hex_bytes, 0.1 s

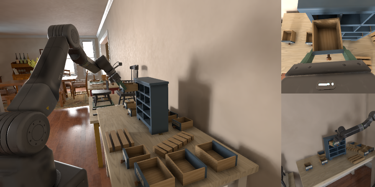R -138 189 1094, 51 83 22, 40 -1 -91, 88. Base. Camera 1252, -1 21 98, 100 4 0

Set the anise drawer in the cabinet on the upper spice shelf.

8178008118008008004B7800800800
